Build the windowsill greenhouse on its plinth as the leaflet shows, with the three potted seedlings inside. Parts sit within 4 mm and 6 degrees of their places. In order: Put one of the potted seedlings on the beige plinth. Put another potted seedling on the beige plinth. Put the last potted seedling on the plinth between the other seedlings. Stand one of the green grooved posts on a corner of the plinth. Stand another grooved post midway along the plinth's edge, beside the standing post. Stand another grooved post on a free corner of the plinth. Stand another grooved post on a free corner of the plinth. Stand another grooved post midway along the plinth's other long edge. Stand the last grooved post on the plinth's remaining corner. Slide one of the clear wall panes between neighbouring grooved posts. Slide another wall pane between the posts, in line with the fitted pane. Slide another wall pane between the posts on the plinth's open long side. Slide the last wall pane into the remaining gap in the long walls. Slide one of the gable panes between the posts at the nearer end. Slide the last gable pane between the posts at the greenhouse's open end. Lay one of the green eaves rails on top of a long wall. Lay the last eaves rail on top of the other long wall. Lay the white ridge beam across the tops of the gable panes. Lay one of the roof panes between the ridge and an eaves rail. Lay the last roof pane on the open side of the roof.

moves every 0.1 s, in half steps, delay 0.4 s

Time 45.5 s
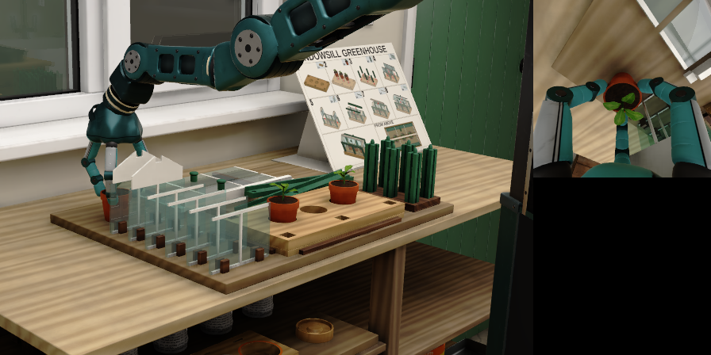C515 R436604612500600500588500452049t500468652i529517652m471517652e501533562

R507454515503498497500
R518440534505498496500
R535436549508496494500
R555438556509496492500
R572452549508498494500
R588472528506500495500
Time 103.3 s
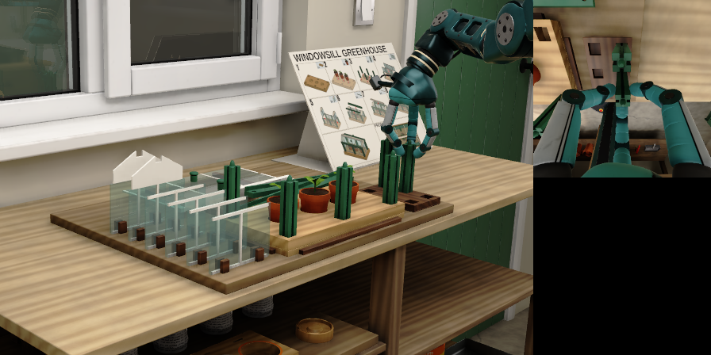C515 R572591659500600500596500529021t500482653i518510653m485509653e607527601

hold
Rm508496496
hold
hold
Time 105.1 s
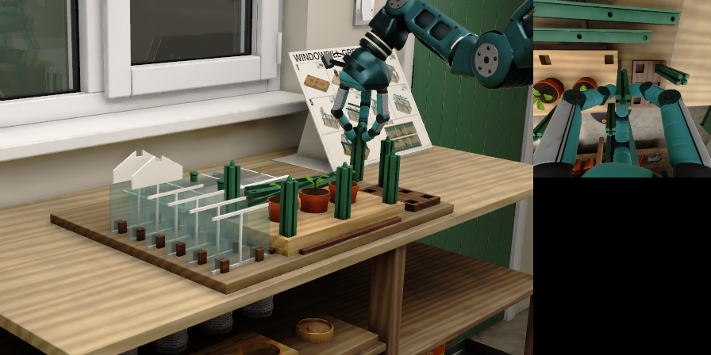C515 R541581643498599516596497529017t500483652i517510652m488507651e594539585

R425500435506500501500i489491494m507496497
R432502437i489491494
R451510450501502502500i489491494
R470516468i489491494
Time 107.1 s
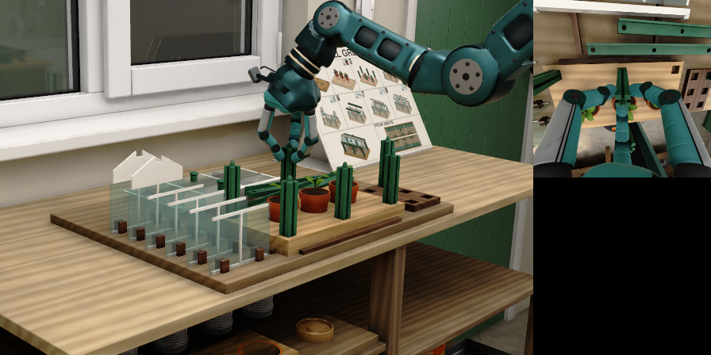C515 R512585617500597524596493528017t500483652i517510652m488507652e580542569

R500506531472500500500t501510495i489490493
R500504518483500501500t501510495i489490493m506497497
Rt501510495i489490493
R500498497t501510495i489490493
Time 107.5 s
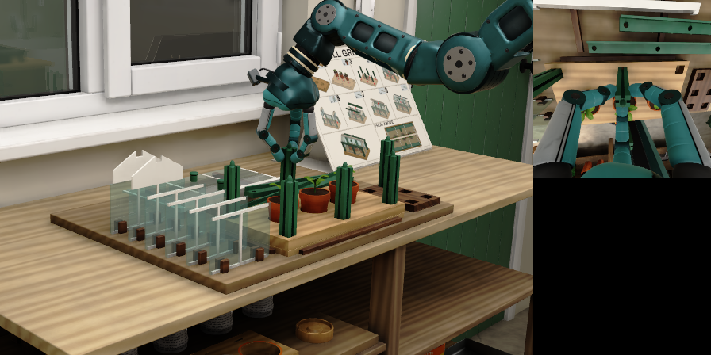C515 R512586620501599513596496529017t500483652i517510652m488507652e578538573

Rt501510495i489490493
Rt501510495i489490493
Rt501510495i489490493
R500502503i489490494
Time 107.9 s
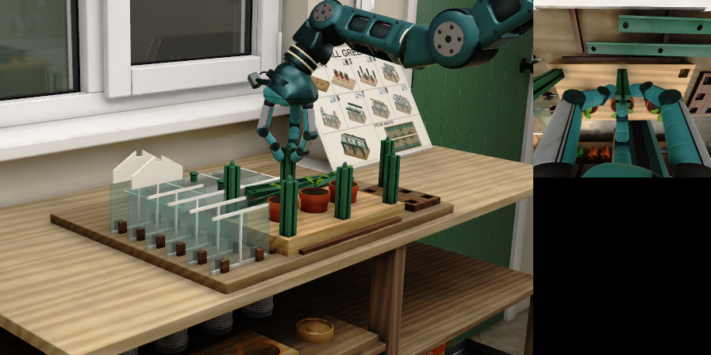C515 R512586623500600502596499529017t500483652i517510652m488507652e576529581

Ri489490494
Ri489490494m505497498
Rt501510495i488489493
Rt501510495i488489493
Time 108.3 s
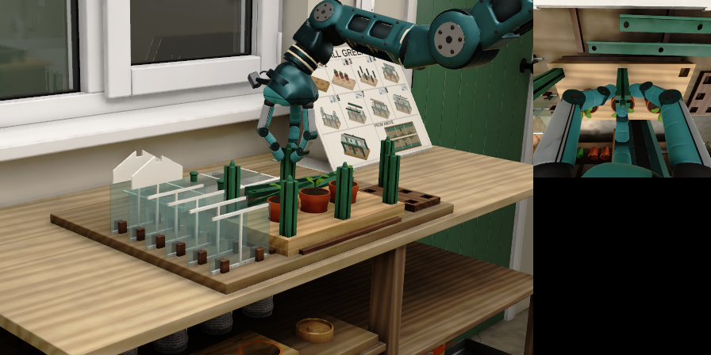C515 R512586623500600502596499529017t500483652i517510652m488507652e576530581

Rt501510495i488489493
R501504502t501510495i488489493
R500512503t501510495i488489493
R500514503t501510495i488489493
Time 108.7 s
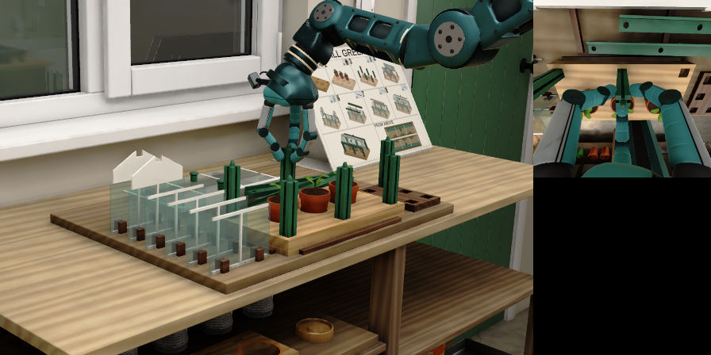C515 R512587623500600502596499529017t500483652i517510652m487507652e576529581

R500510503t501510495i488489493
R501508502t501510495i488489493
Rt501510495i488489493
Rt501510495i488489493
Rt501510495i488489493
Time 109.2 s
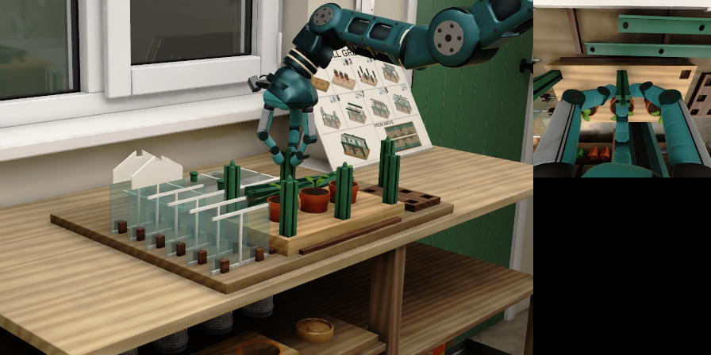C515 R512588623500600502596499529017t500483652i517510652m487507652e576529581

Rt501511496i488489493m505498498
Rt500505498i494494497m502499499
Rt500500499i499500500m501500500
Rt500499500i501500500m499500500
Rt500499500i501501500m498501500
Rt500498500i502501500m498501500
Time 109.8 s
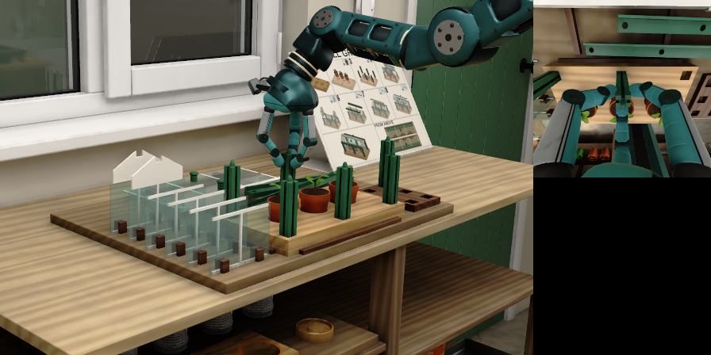C515 R512589623500600502596499529017t500483652i517510652m487507652e576529581

Rt500498500i502501500m497502500
Rt500490500i508505500m490506500
Rt500491500i507504500m490506500
Ri505503500
hold
R499490498
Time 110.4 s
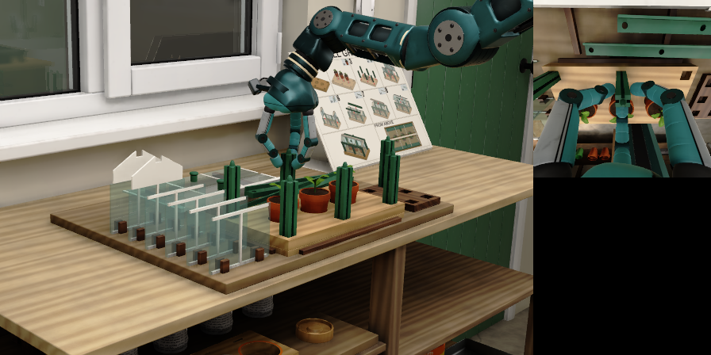C515 R512590623500600502596499529027t500478652i521512652m483510652e576529581

R499476498
R503462500500502500500
R508452504500504500500
R523448518500508500500
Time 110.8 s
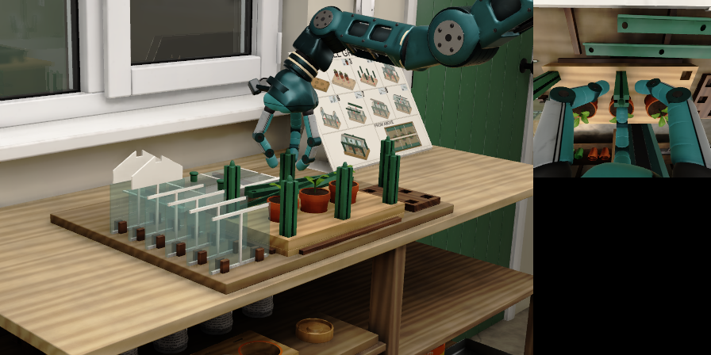C515 R512589623500600502596499529041t500471652i525515652m476514652e576529581

R548448538501514502500
R567456556503518503500
R577470564504520502500
R581482565504522502500
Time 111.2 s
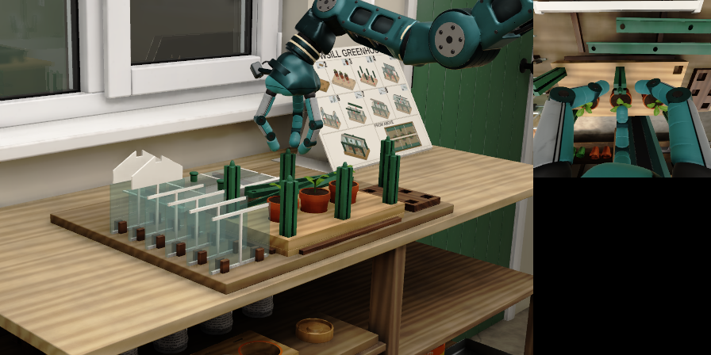C515 R514579625500600502597500526042t500471652i526515652m475514652e578530582

R581490565504524502500
R581494565504524502500
R582500567504524502500
R580504568503524503500
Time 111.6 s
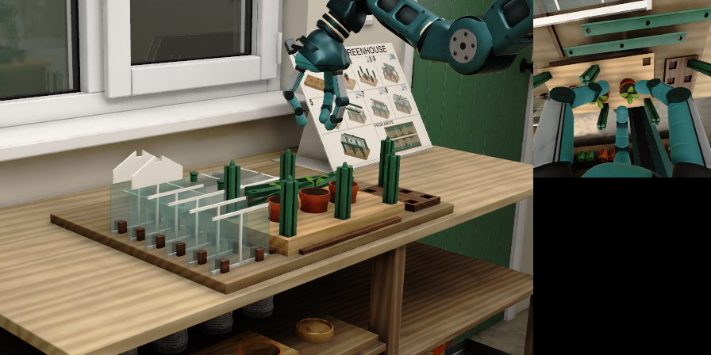C515 R530572638498600505599501511042t500471652i526515652m475514652e586533586

R580510568503522503500
R576518567504520502500
R570532562504518502500
R551542549504514502500
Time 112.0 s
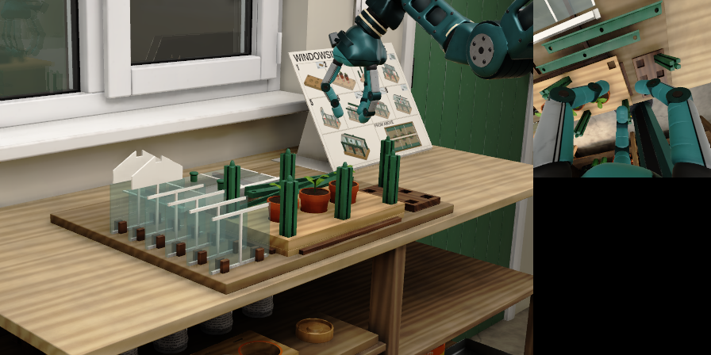C515 R545572651497600508600503495042t500471652i526515652m475514652e594534590

R527544529503510500500
R510534512503506500500
R504516505
hold
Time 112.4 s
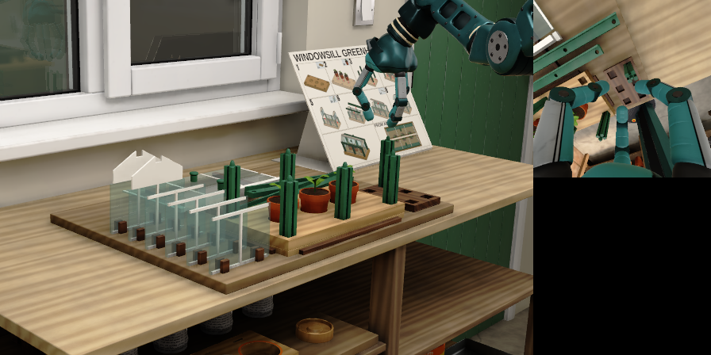C515 R562578666496599510598506480042t500471652i526515652m475514652e604533595

hold
hold
hold
R499498498
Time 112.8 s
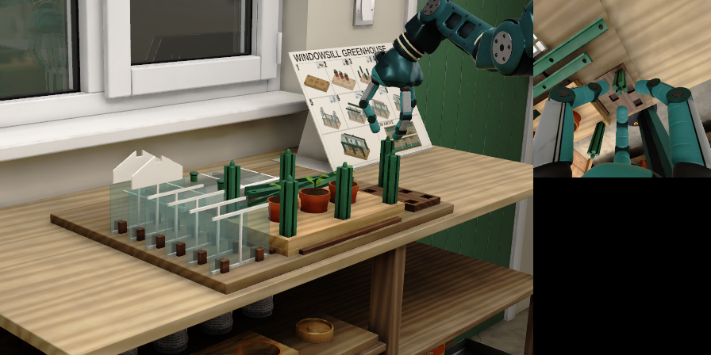C515 R564583668497599512597506477042t500471652i526515652m475514652e605534595

hold
R499500498
hold
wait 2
R498520501
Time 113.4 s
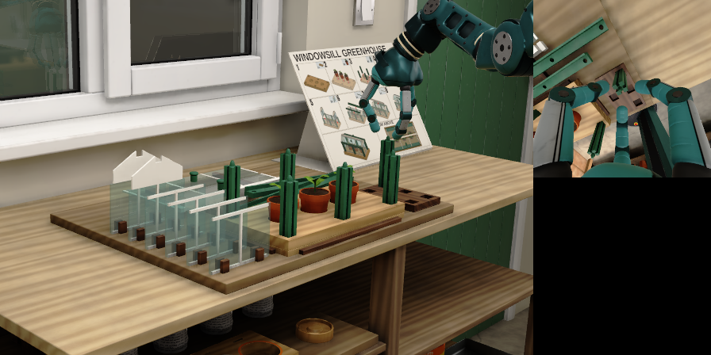C515 R564582668497599512597506477042t500471652i526515652m475514652e605534595

R497540503
R498542501
R500532503
R500518503
hold
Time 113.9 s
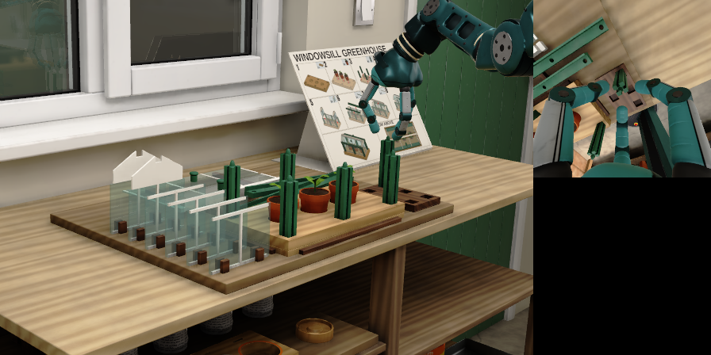C515 R564584668497599512597506477042t500471652i526515652m475514652e605534595

hold
Rt500502500i498499500m502499500
Rt500507500i493496500m507496500
Rt500511500i490494500m510494500
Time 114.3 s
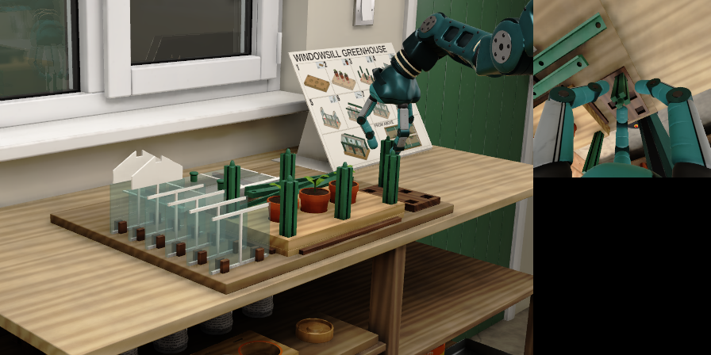C515 R563591668497599512597506477042t500471652i526515652m475514652e604533595

Rt500511500i490494500m510494500
Rt500508500i493496500
Rt500502498i496497497m505497497
Rt500507496i492495494m511494493
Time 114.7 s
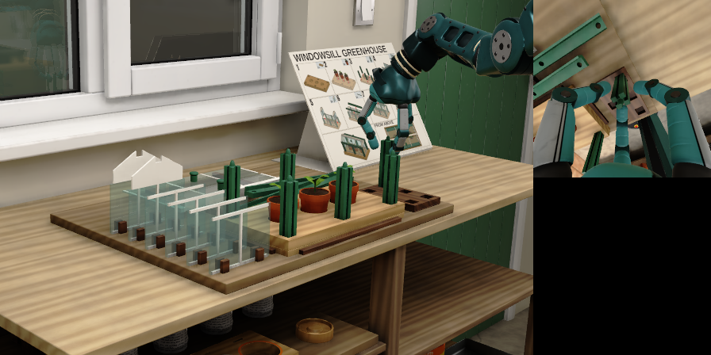C515 R563591668497599512597506477034t500475652i522513653m479512652e604533595

Rt500511494i487493492m516491490
Ri489494494
Rt500507497i495497498m509495495
Ri496498498
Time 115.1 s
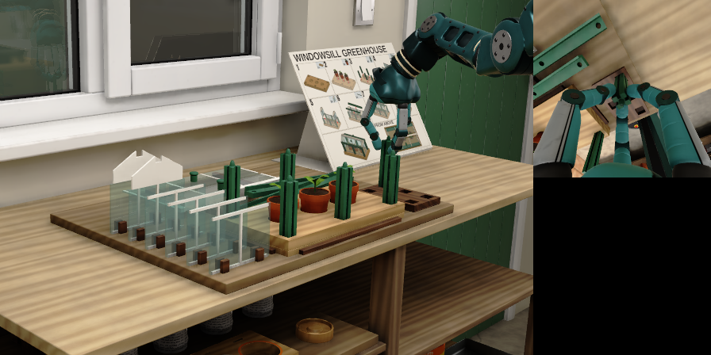C515 R563591668497599512597506477020t500481652i514508651m484509653e604533595

Rm509494495
hold
R500496500
R500484500
R499468498
R495456494503500500500
R484450484504500499500
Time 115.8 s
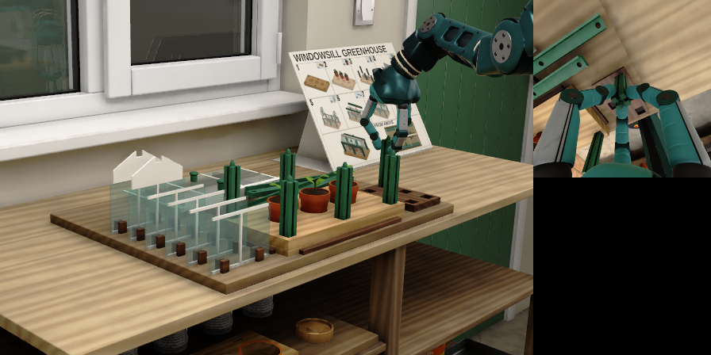C515 R563591668497599512597506477018t500481652i513507650m484509652e604533595

R461454465508500501500
R437462446514500501500
R425478432516500500500t500508496m510493494
R421490430516500500500i496497498m509493495
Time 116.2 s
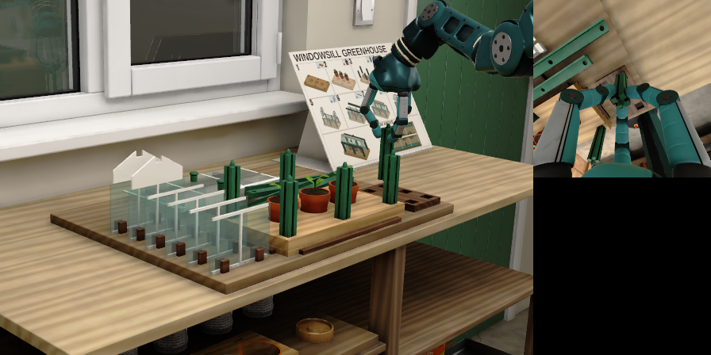C515 R563584668496599513597507477018t500481652i513507650m484509652e604534595

R424504433514500501500i496498498m509493495
R432518440514500501500t500507497m509493495
R455532459511500501500m509493495
R478536480m509493495
